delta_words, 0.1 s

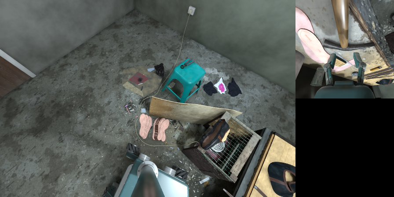R 302 891 -729, 23 97 4, -17 0 99, 42. Base. Head 115 65. Camera 981, 0 91 42, 100 0 0

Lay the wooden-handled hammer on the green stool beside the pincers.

R left 1 down 4 tipaway 0 B500500500
